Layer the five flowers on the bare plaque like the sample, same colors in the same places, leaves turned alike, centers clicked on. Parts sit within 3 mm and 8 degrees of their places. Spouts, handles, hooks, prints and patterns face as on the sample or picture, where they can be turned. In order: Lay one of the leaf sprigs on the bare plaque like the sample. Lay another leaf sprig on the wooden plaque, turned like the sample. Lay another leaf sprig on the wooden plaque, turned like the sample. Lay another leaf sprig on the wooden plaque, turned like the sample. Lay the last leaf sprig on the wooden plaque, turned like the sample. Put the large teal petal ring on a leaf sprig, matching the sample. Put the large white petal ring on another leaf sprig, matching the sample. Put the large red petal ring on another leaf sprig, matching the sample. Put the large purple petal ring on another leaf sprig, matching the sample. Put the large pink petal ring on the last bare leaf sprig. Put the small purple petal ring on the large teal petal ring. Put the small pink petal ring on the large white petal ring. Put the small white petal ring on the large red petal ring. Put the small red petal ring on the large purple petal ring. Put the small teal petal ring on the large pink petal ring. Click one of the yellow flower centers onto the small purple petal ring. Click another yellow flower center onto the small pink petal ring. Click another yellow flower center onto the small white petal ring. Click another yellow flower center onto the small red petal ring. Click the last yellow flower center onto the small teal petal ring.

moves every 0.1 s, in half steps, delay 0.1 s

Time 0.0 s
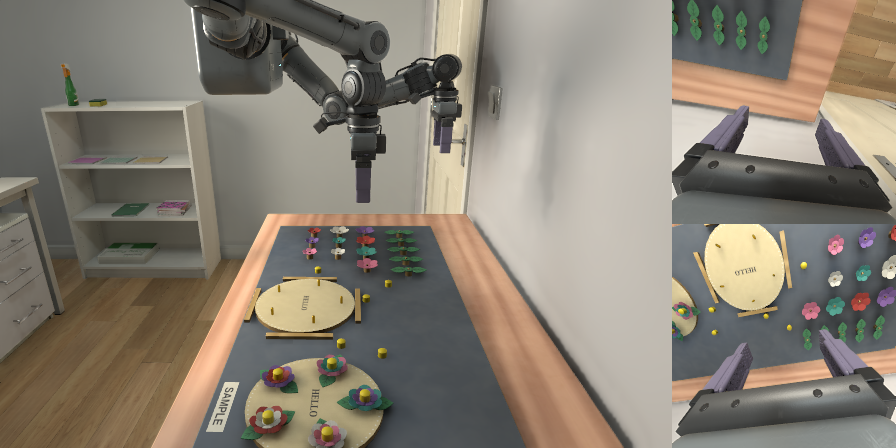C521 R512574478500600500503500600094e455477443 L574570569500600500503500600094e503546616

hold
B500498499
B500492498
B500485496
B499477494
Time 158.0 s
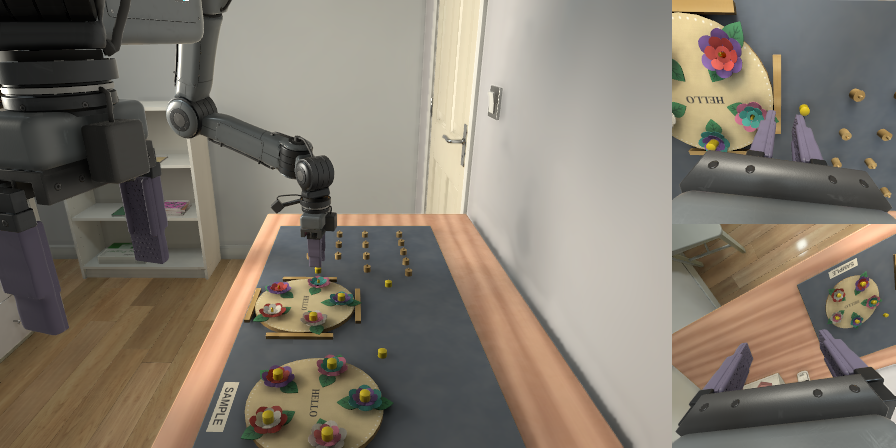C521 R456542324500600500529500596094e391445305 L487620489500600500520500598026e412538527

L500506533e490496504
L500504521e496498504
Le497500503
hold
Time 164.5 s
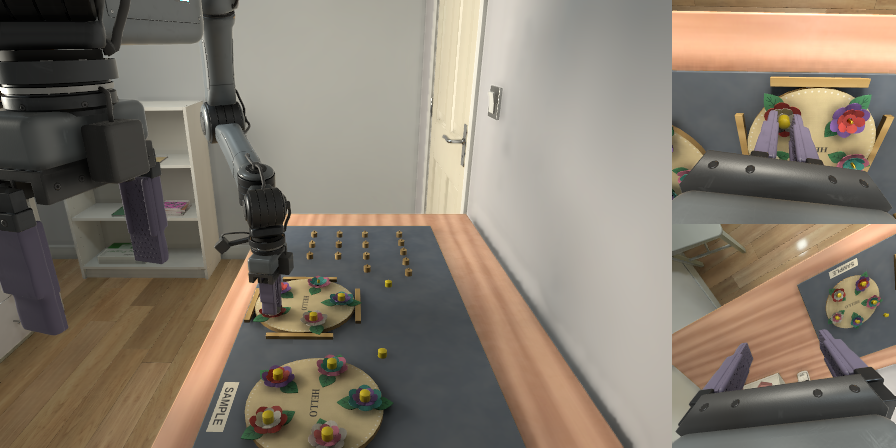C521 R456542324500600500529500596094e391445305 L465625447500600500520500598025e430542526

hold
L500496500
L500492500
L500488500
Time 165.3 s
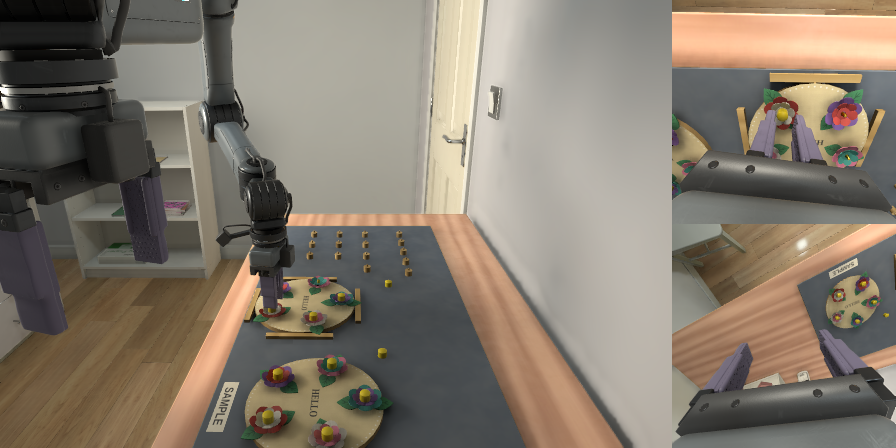C521 R456542324500600500529500596094e391445305 L467620448500600500520500598026e429542526

L558492528
L575496538
L586498541
L587500542
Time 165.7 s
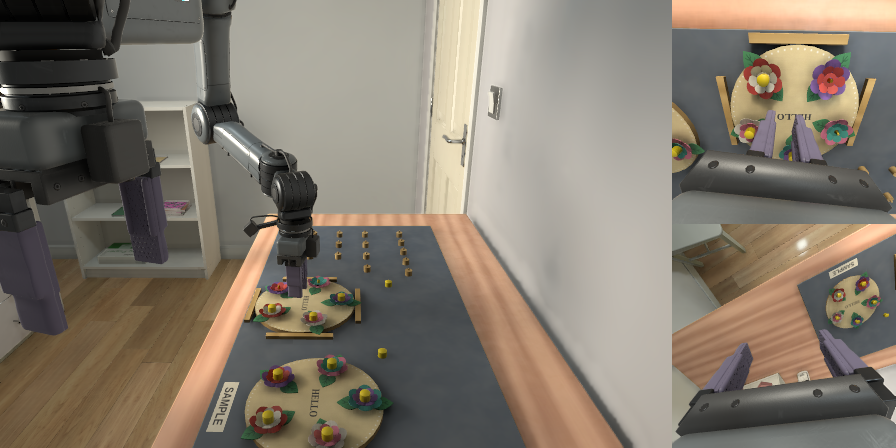C521 R456542324500600500529500596094e391445305 L480619455500600500520500598026e426542524

L587500542
L588500544
L588500544
L588500544
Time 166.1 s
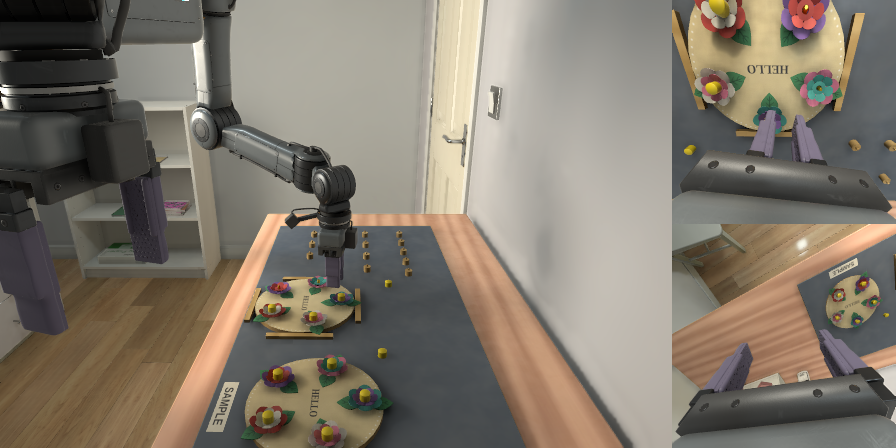C521 R456542324500600500529500596094e391445305 L500619465500600500520500598026e428543517

L587502542
L582504539
L573504536e556500493
L559506530
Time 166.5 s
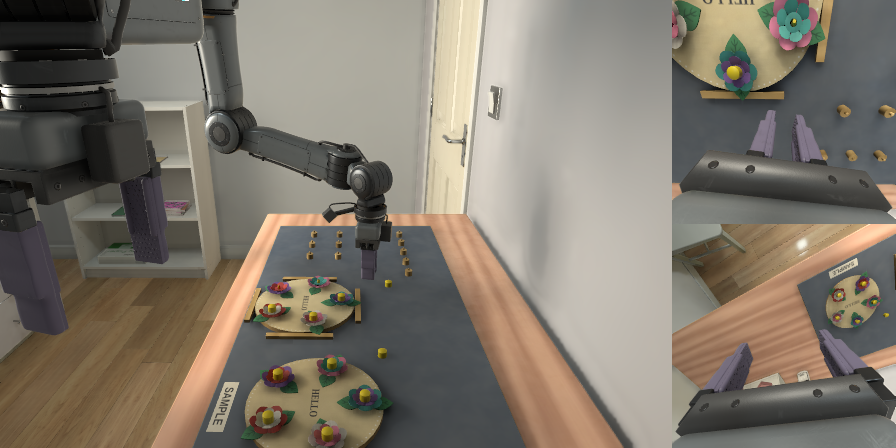C521 R456542324500600500529500596094e391445305 L518619474500600500520500598026e438544511

L548506524
L530504516
L519502509
L508502506
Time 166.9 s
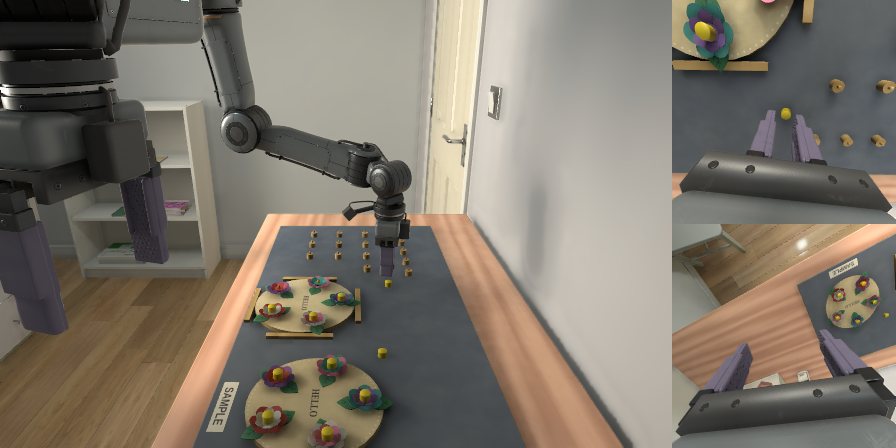C521 R456542324500600500529500596094e391445305 L527620478500600500520500598026e447544510

hold
hold
hold
L500508500
L500518500
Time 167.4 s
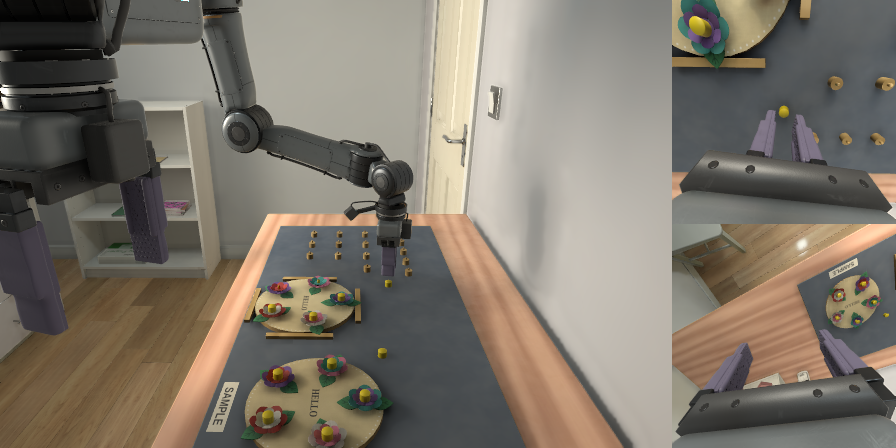C521 R456542324500600500529500596094e391445305 L528621479500600500520500598026e448544511

L501526499
L500528497
L500524500
L499518501
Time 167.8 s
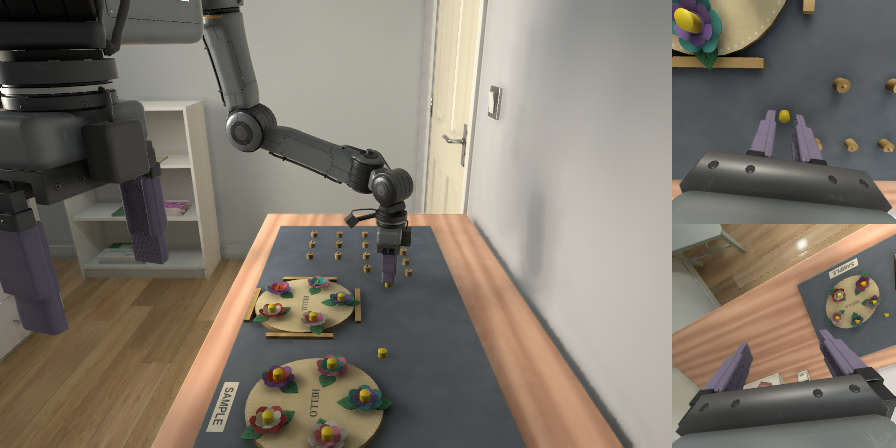C521 R456542324500600500529500596094e391445305 L528626479500600500520500598026e450543512

hold
hold
L500500500500500500475
hold
